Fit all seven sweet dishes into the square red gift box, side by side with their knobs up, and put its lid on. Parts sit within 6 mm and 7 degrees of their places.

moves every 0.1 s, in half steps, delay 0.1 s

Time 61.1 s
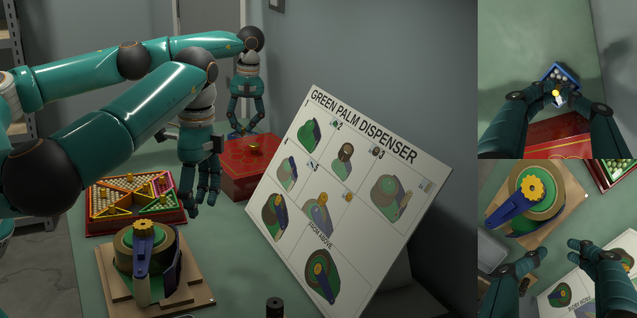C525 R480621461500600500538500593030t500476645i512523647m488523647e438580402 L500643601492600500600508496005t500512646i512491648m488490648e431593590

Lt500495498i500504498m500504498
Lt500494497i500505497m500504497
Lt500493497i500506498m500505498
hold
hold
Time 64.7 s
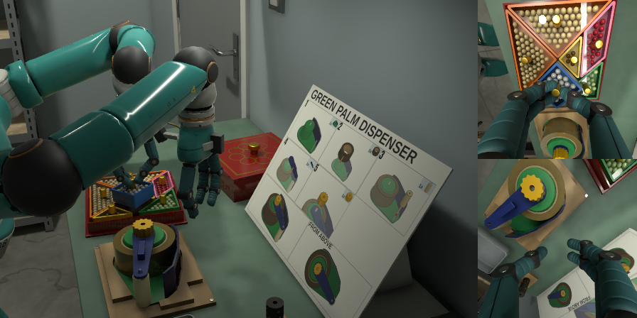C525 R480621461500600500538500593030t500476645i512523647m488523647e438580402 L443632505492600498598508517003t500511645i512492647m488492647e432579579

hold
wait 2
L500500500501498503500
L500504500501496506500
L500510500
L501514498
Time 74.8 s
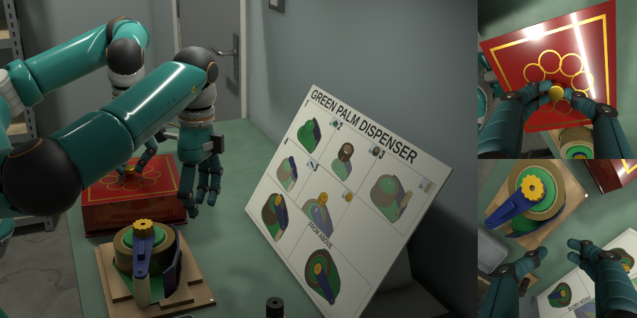C525 R480621461500600500538500593030t500476645i512523647m488523647e438579402 L440631516495600500600505494016t500517645i512485646m488483646e428578589

L500508500
L500506500
L500504500
Lt500480492m500517493
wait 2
Lt500490496i500509497m500509497
Lt500500499i500501500m500501500
Lt500501500i500499500m500499500
Lt500502500i500497500m500497500
Lt500503500i500496500m500496500
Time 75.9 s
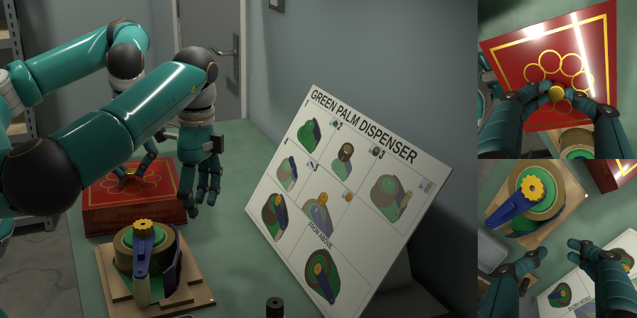C525 R480621461500600500538500593030t500476645i512523647m488523647e438579402 L440633516495600500600505494021t500520645i512482647m488481647e428579589

L500498500t500508500i500491500m500492500
L500490500t500516500i500482500m500485500
L500476500t500521500i500478500m500479500
L499456502
L497440505
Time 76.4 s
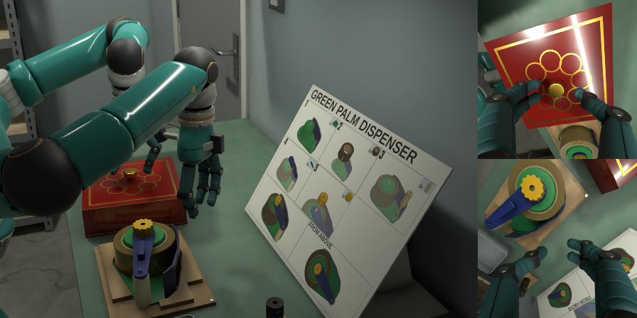C525 R480621461500600500538500593030t500476645i512523647m488523647e438579402 L440628516495600500600505494063t500541645i512461647m488461647e427577589

L489430517
L484426530e471462520
L480436539
L478450543
L483470534
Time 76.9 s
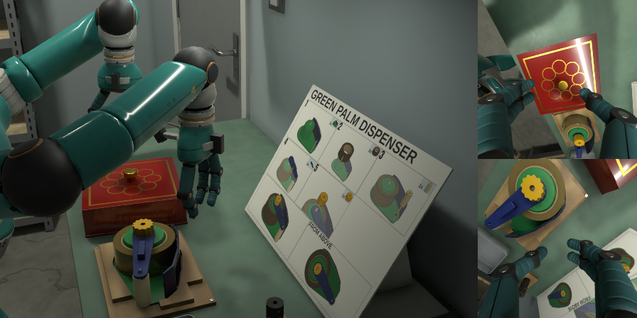C525 R480621461500600500538500593030t500476645i512523647m488523647e438580402 L435610524495600499600505494069t500544645i512457647m488457647e420569595

L490486520
L496496507
hold
hold
hold
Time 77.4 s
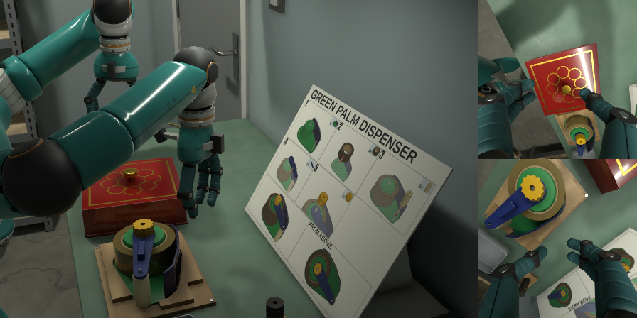C525 R480621461500600500538500593030t500476645i512523647m488523647e438580402 L434608526495600500600505494069t500544645i512457647m488457647e418569597

hold
L500500500
hold
hold
hold
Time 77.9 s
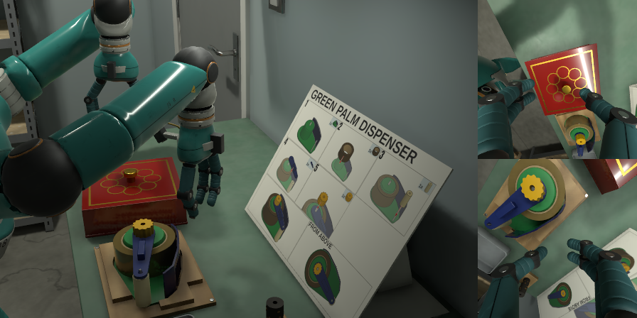C525 R480621461500600500538500593030t500476645i512523647m488523647e438580402 L434608526495600500600505494069t500544645i512457647m488457647e418569597

done
